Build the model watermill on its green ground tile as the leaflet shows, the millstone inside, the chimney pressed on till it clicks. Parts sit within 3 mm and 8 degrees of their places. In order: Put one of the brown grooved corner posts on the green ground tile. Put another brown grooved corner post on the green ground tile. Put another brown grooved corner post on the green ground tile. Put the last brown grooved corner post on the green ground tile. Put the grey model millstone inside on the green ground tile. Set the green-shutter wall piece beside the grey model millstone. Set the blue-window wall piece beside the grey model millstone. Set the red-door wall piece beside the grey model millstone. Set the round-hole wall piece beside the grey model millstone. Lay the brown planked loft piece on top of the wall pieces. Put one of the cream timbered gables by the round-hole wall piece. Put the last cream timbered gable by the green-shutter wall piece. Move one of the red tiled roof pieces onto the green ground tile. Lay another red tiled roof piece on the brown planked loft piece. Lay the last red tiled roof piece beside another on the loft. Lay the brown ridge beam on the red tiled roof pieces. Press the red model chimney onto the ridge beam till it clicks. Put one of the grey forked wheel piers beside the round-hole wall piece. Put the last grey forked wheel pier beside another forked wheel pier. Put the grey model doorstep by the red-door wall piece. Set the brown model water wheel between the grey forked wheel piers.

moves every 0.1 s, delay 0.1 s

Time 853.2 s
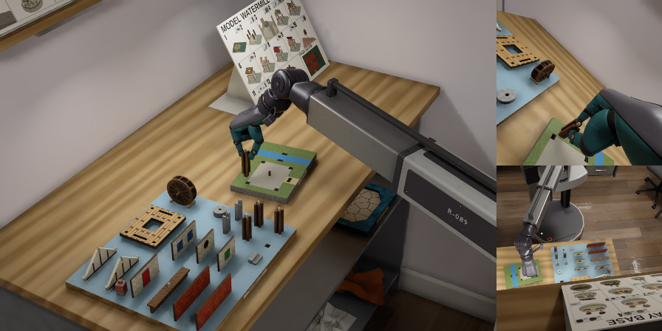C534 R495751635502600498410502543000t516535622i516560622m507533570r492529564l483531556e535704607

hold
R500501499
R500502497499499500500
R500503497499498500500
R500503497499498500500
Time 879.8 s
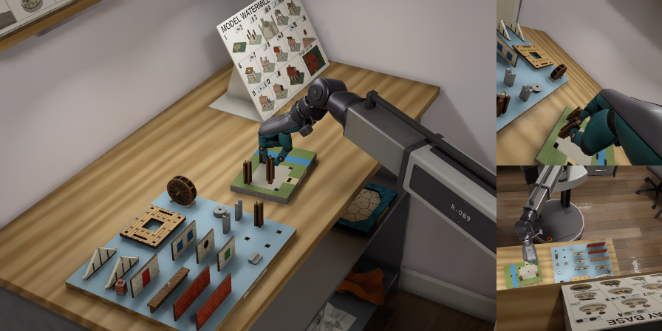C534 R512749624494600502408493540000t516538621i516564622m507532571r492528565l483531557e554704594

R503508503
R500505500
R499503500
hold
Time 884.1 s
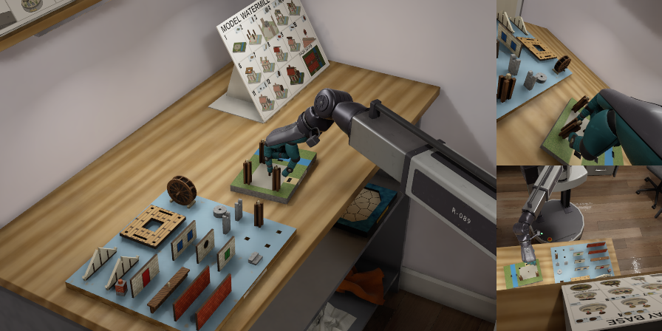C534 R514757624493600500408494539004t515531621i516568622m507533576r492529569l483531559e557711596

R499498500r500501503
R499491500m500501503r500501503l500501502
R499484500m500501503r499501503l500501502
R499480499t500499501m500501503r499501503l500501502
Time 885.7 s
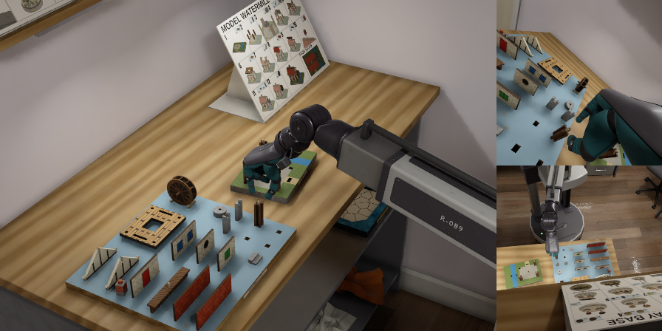C534 R503749591499600500414499551010t515527622i515568623m506536587r491531578l482532570e546702563

hold
R499501500
hold
hold
hold
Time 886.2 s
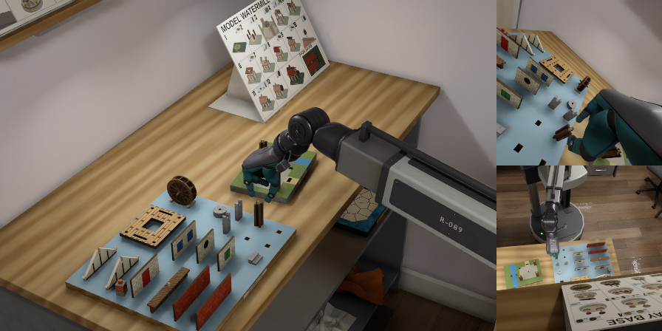C534 R502750590500600499414500551010t515527622i515568623m506536587r491531578l482532570e545704562

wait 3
R500508501500501500500
R500516502
R500518501500501500500
R499516501
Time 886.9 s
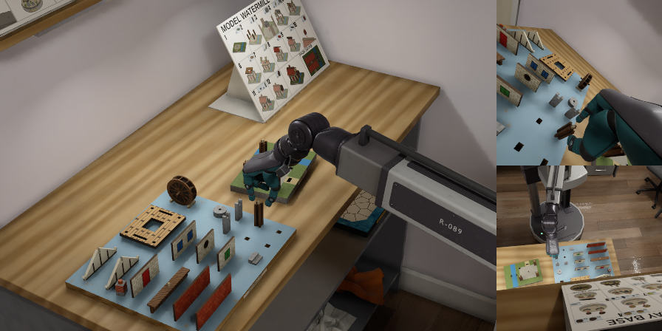C534 R503754591500600499415500552010t515527622i515568623m506536587r491531578l482532570e545706563

R499510500
hold
hold
Rt500503500i500497500
Rt500506500i500494499
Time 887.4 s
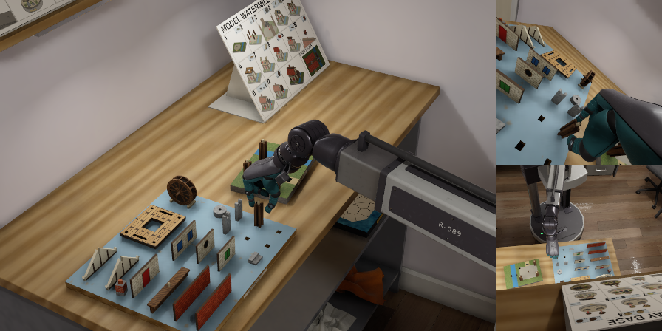C534 R502758591500600499415500553010t515527622i515568623m506536587r491531578l482532570e545710562

hold
Rt500505500
Rt500505500i500501500
Rt500505500
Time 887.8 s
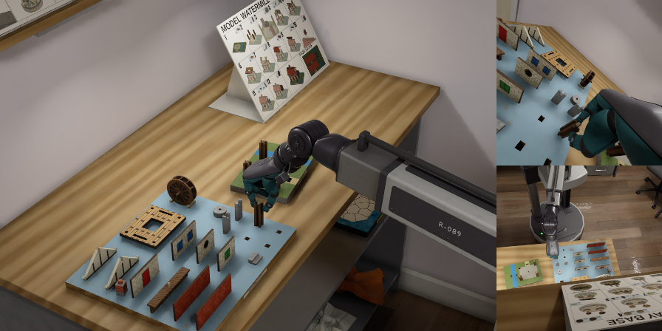C534 R502758591500600500415500553001t515533622i516563622m506536587r491531578l482532570e545710562

Rt500500499
Rt501503498i500501500
Rt501509497i501494499m500499497r500499497l501500498
Rt502516494i502487497m500498496r500499496l501499496
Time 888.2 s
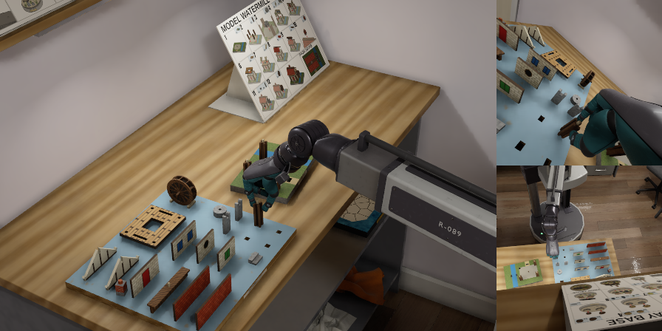C534 R502758591500600500415500553000t515535621i516565622m506536587r491531578l482532570e545710562

Rt502516493i502485496m500498496l502499496
R499495500t501514494i502485496m500498496r500499496l502499496
R500489500m500498496r500499496l502500496
R500487500m500498496r500499496l501499496
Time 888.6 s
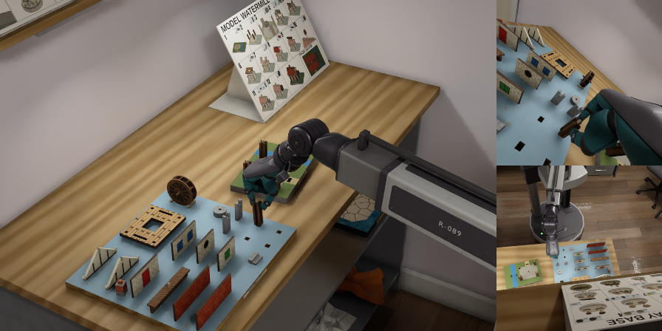C534 R502756591500600500415500552000t515538621i516564622m506534583r491530574l483531565e545709562

R499487501m501499496r500499496l501499496
R499490501t502514494m501499496r500499496l500499496
R499494500m500499496r500499496
R499497500m500499496r500499496
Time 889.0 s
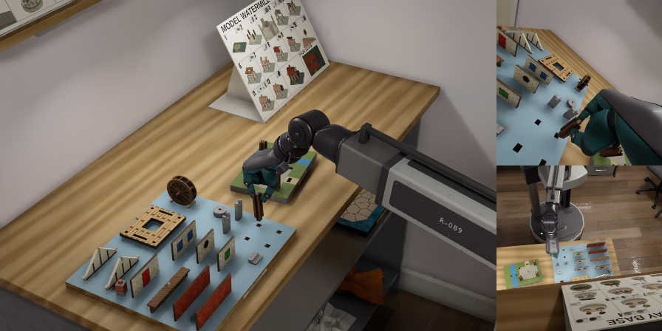C534 R503752591500600500415500552000t515538621i516564622m507533578r492529570l484530559e545705563

R499498500m500499496r500500496l500501499
Rm500499496r500500496l500501499
hold
Rm500500497r500500496
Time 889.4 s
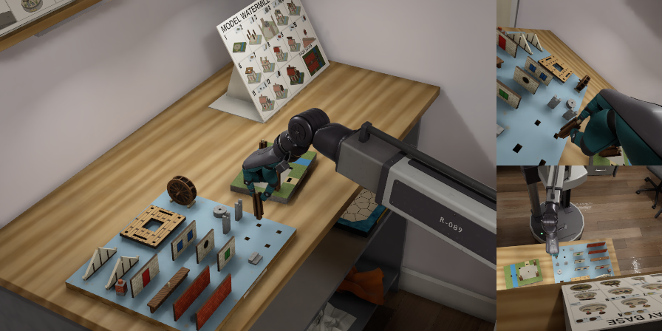C534 R502751591500600500415500552000t515538621i516564622m507532573r492529566l483531557e545704563

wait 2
R503496505m500501498
R508493511500499501500
R516493521500498501500
R523496530500498501500
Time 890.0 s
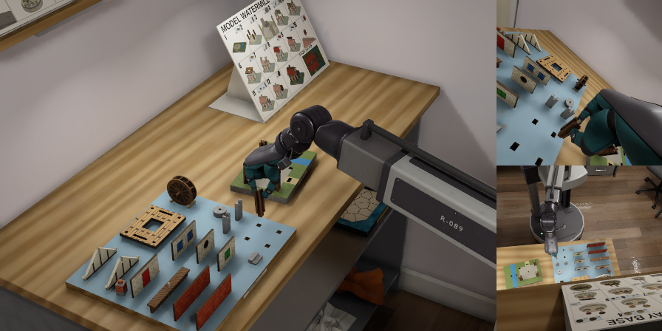C534 R504749593499600500415500552000t515538621i516564622m507533570r492528565l483531557e547703564

R528498539500497501500
R530500543501497501500
R527502547501497502500
R522502549501497502500
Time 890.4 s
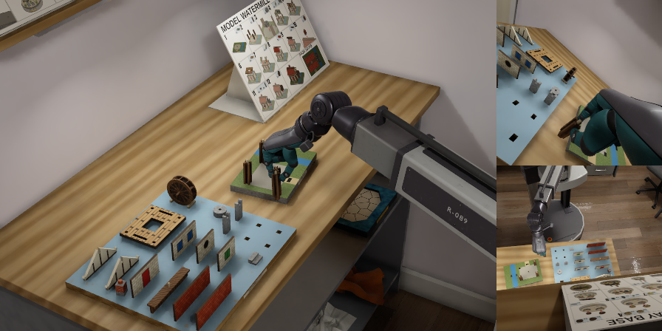C534 R515748608498600500413498548000t515538621i516564622m507533570r492528565l483531557e557702578

R516502552501497501500
R511502553501497501500
R506502553500497502500
R503503549500497502500
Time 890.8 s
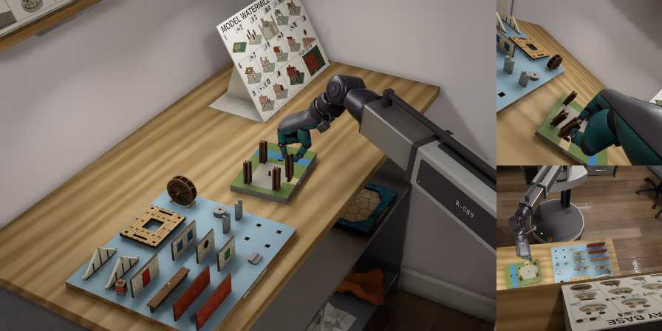C534 R523749629495600501410495544000t515538621i516564622m507533570r492528565l483531557e563703598

R502504540501498501500
R501505531501499501500
R499506516
R499507507501499500500
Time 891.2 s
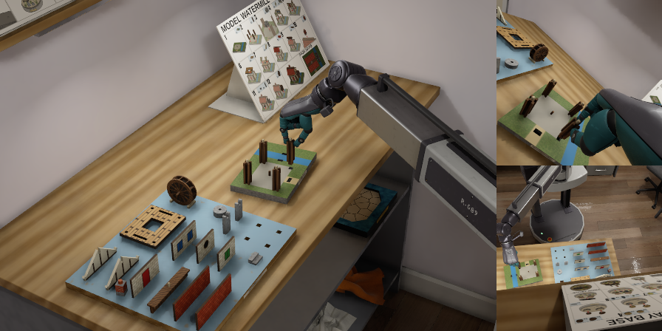C534 R524750647493600500409493541000t515538621i516564622m507533570r492528565l483531557e564705616

R499505501
R500503500
hold
R499501499
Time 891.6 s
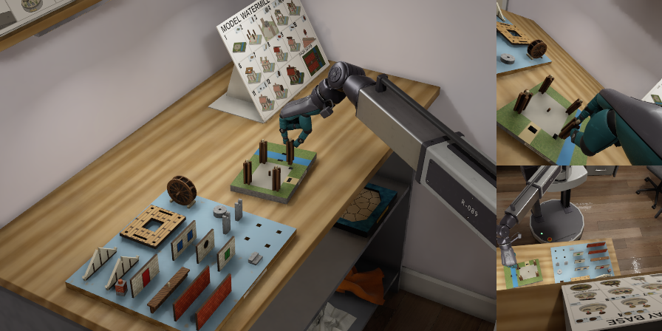C534 R524753649493600501409493540000t515538621i516564622m507533570r492528565l483531557e564707618

hold
hold
R499500500t501513495l501500500
hold
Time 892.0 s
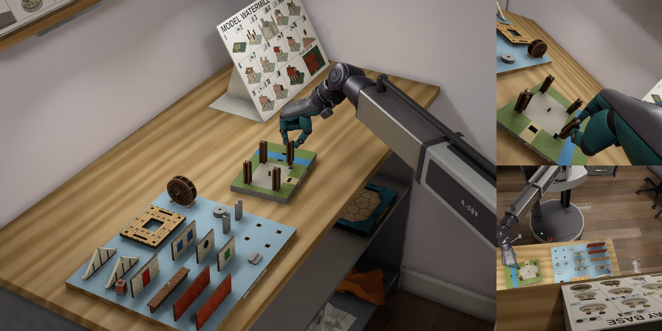C534 R524753649493600501409493540000t515538621i516564622m507533570r492528565l483531557e564707618

hold
R500500499499500500500
R500501498497501501500
R500502498496501501500
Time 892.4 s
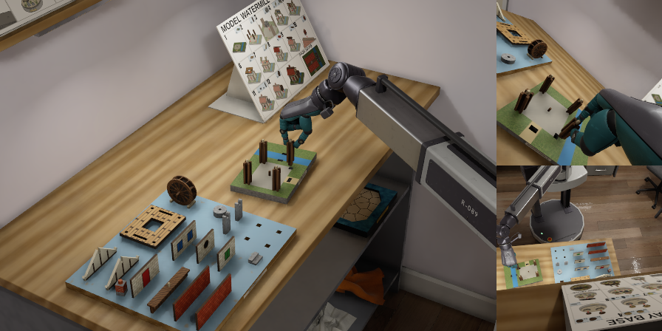C534 R524753648493600500409493540000t515538621i516564622m507533570r492528564l483531556e565707618

R500502497496500501500
R500502498497500501500
R499502499498500500500
R499503499
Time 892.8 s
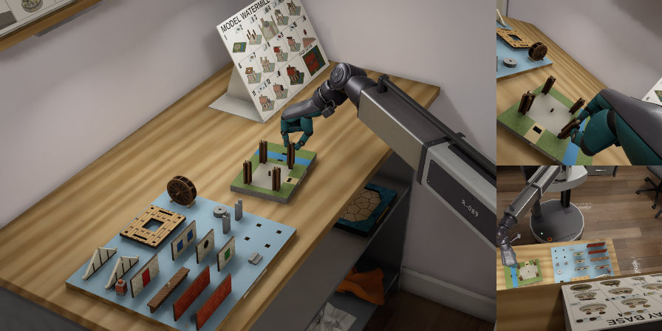C534 R525754647491599495409494541000t515538621i516564622m507533570r492528564l483531556e565708619

R499503499
R499500500
hold
R499500500
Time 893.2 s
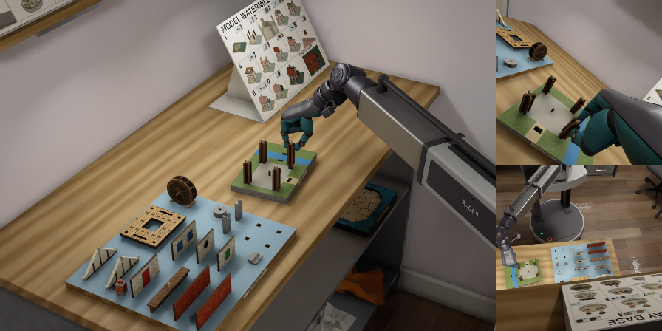C534 R525754647491599495409494541000t515538621i516564622m507533570r492528564l483531556e565708619

hold
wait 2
R499498499
R499496499
hold
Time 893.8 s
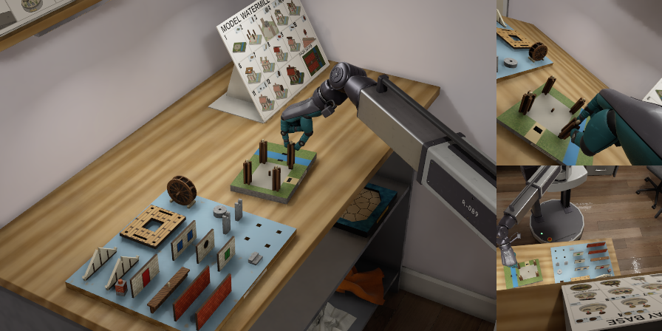C534 R525754647491599495409494541000t515538621i516564622m507533570r492528564l483531556e565708619

R499499500
hold
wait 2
Rt503513495
hold
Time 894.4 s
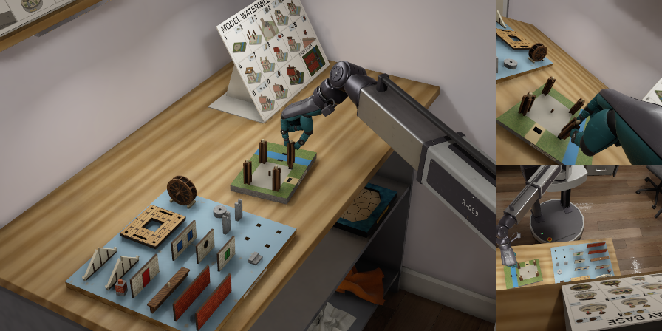C534 R525753647491599495409494541000t515538621i516564622m507533570r492528564l483531556e565707619

hold
hold
R499500499499502500500
R500501498
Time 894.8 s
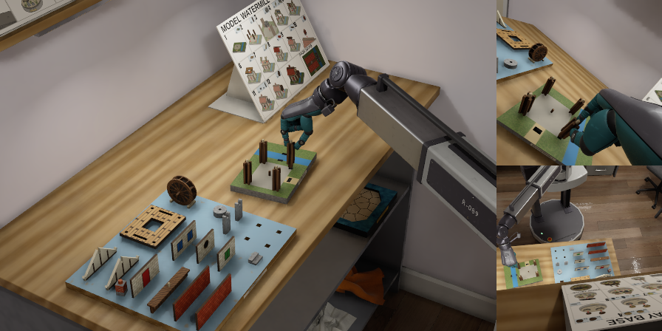C534 R525753647491599495409494541000t516538621i516564622m507533570r492528564l483531556e565707619

R500502499
R499503500
R499503500
R499504499
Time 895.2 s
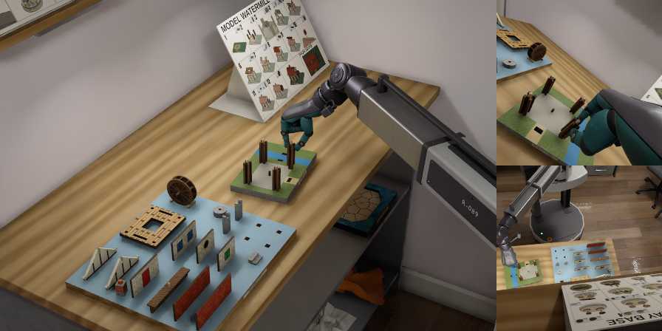C534 R525754647491599494410495543000t516538621i516564622m507533570r492528564l483531556e565708619

R499500500
hold
hold
R499500499
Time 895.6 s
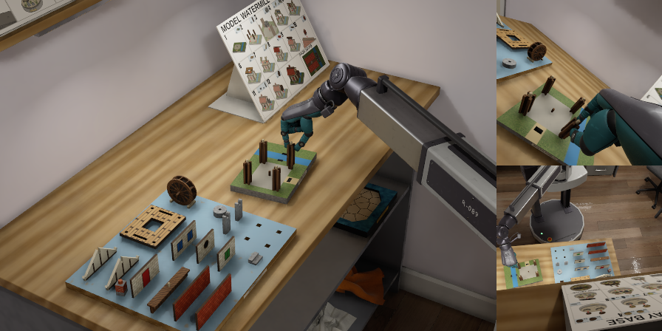C534 R525754647491599494410495543000t516538621i516564622m507533570r492528564l483531556e565708619

hold
hold
Rt501513495i503485496
R499498500
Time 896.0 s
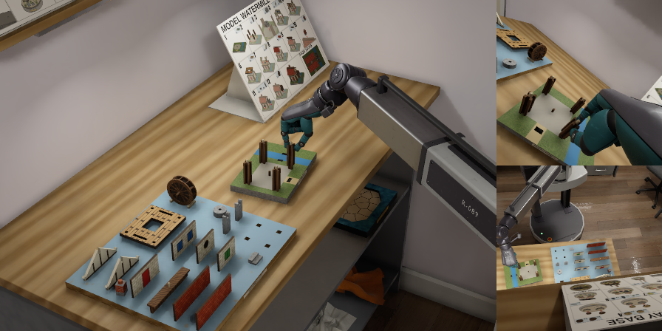C534 R525754647491599494410495543000t516538621i516564622m507533570r492528564l483531556e565708619

R499497500
R499497499
hold
hold
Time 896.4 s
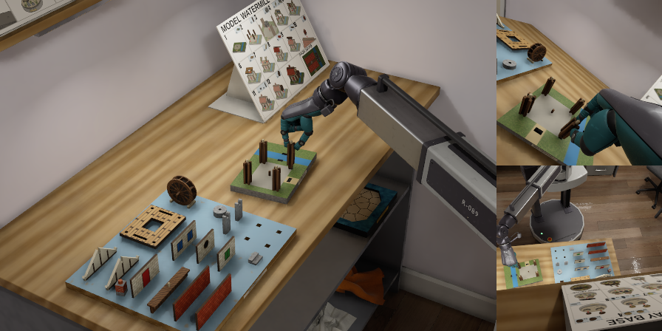C534 R525753647491599494410495543000t515538621i517564622m507533570r492528564l483531556e565707619

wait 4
R500500501500501499500
R500501501501503498500
R499502501501503498500
R499502500
R499502500500501500500
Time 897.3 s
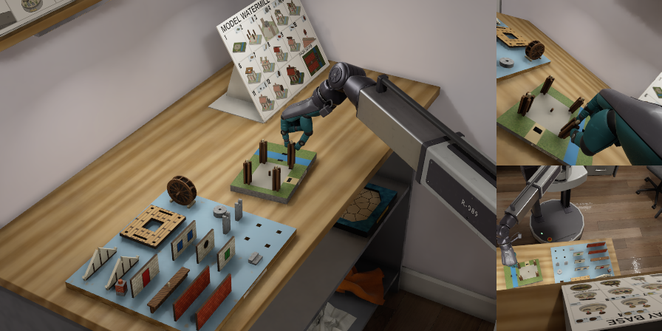C534 R525753647493600495411496545000t515538621i517564622m507533570r492528564l483531556e565707618

R499503500
R499504500
R499505500
R500505500
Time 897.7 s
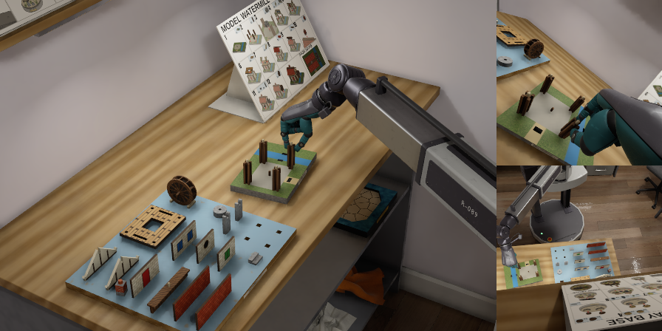C534 R525755647493600495411496546000t515538621i517564622m507533570r492528564l483531556e564708618

R500505500
R499504499t503513495i501485496
hold
R499500500
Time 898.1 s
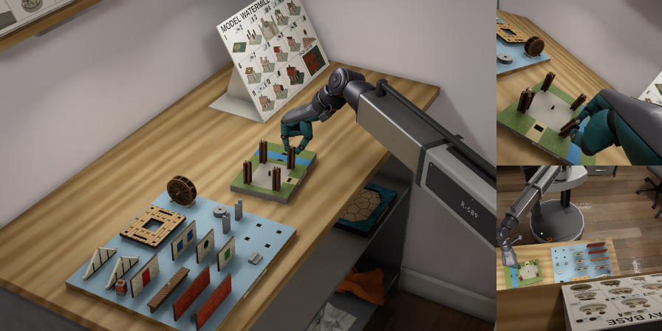C534 R525757647493600495411496546000t515538621i517564622m507533570r492528564l483531556e565710618

hold
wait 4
Rt502511496i502488497l500500501
Rt501505498i501495499r500500499
Rt500499500i500501500r500500501l501500500
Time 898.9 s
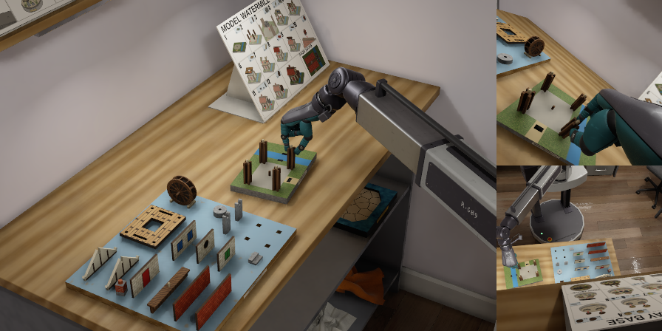C534 R525757647493600495411496546000t516538621i516564622m507533570r492528564l483531556e565710618

Rr500501500l501500500
Rt500499500r500500499
Rt500499500i500501500r500500499
Rt500498500i500502500
Rt500498500i500503500
Rt500498500i500502500m500500501r500500501l500500501
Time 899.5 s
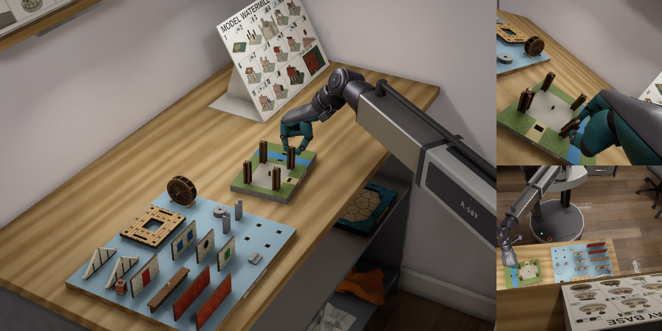C534 R525757647493600495411496546000t516535621i516567622m507533570r492529565l483531556e565710618

Rt500494500i500502500m500502505r500500503l499500505
Rt499493500i499502500m500501510r499501509l500499507
Rm499502512l499501507
Rm499501507l500501505
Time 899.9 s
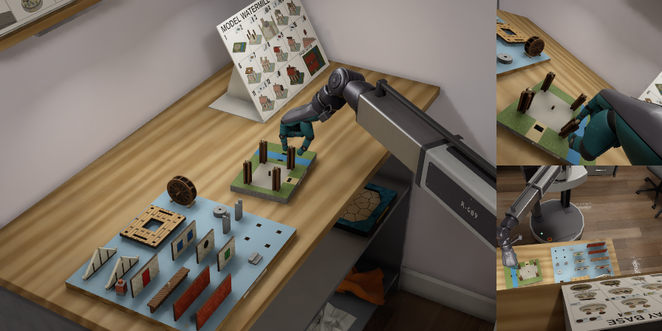C534 R525757647493600495411496546007t515529621i516569622m507534577r492529570l483530561e565710618

Rt500498501i500499501m499502504r500502505l500502507
Rm500501503r500502504l500501506
Rm500501503r500501503
R499495499
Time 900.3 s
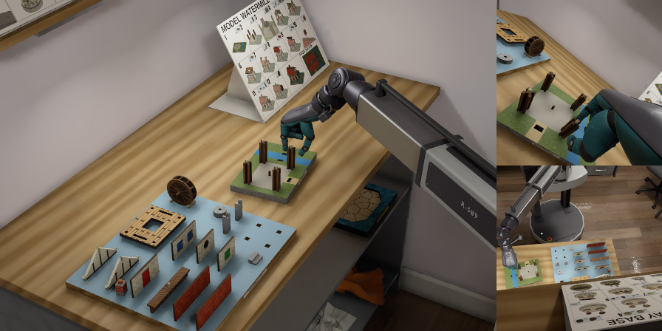C534 R525757647493600495411496546011t515526622i515569623m506535584r491531577l482532568e565710618

R499490499m500501503l500501502
R499483500
R499479500
R499481500l500500501
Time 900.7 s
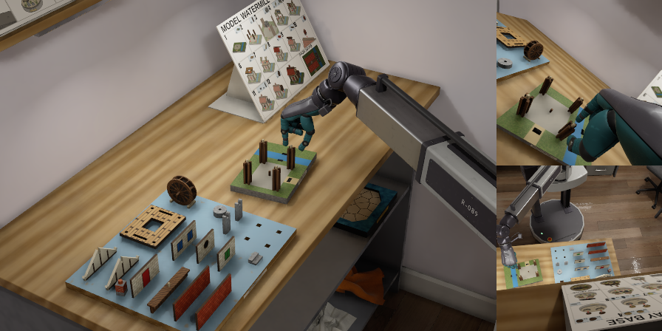C534 R525752647493600495411496546011t515526622i516569623m506536587r491531578l482532570e565707618

R499486500
R499492500
hold
hold
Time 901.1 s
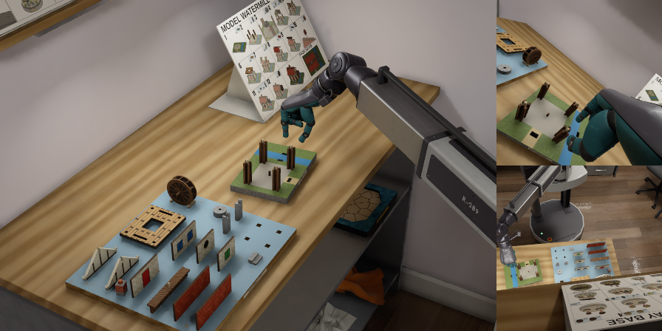C534 R525747647493600495411496546011t515526622i516569623m506536587r491531578l482532570e564702618

hold
Ri500501500
Rt500494501i500508500m499504507
Rt500482502i503521500m499516524
Rt500470501i505525498m499544535
Rt500470499i504523497m500555529
Ri506517496m501546513
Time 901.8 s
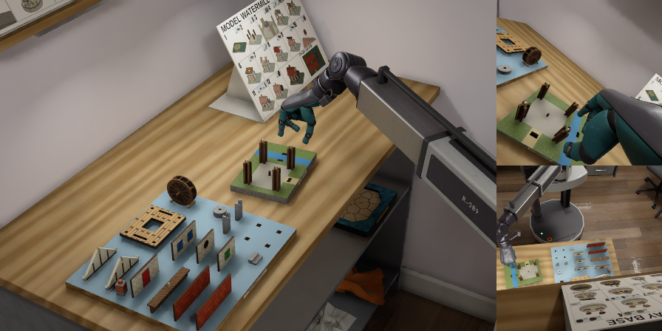C534 R525747647493600495411496546044t515511624i518587623m505552610r491531578l482532570e564701618

Rt500490498m501529501
Rm501515499
hold
R498500498500501500500t500502500i500497501m500496500
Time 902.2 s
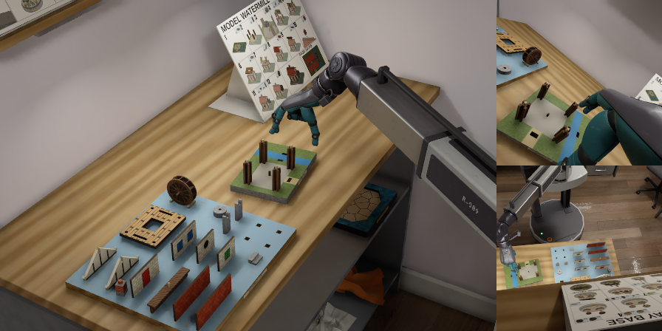C534 R525747647493600495411496546093t515490622i524603619m506601623r491531578l482532570e564701618

R494500494500504500500t500506500i500494502m500490500
R488500489501507499500t500510500i500491503m500489500
R482500482501512498500t500511500i500490503m500490500
R476500476500515498500t500510500i500489502m500491500
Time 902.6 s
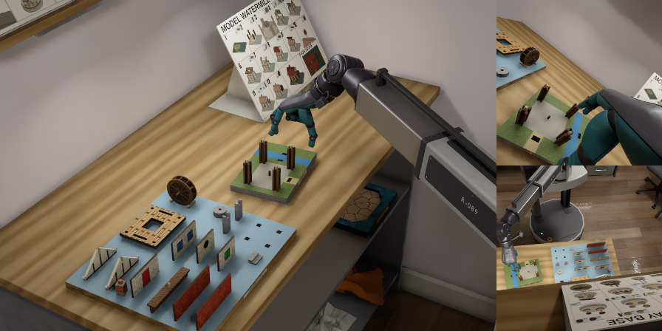C534 R523747645493600495414496551086t515496622i524598621m506595623r491531578l482532570e562702614

R473500472500518499500t500510499i500489501m500490499
R472500472501519499500t500510500i500489501m500489500
R472500472501519498500t500509500i500489500m500490500
R471500471500519498500t500508500i500495500m500495500
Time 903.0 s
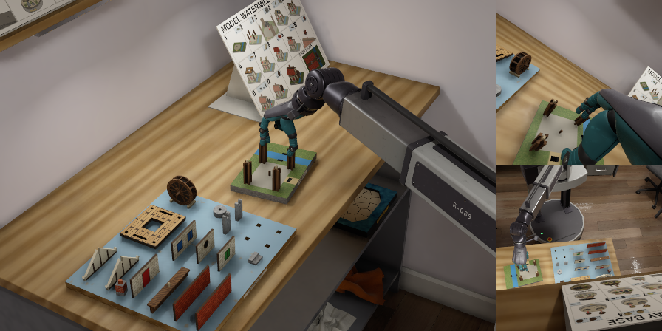C534 R513747635494600497429498571060t515508622i524584623m506583623r491531578l482532570e551701599

R471501471500519498500t500507500m500497500
R471501472500519498500t500506500i500498500
R471501472500519498500t500499500i500496500m500496500r500500499l501500500
R471500471501519499500t500496500i500499500m500499500r500501500
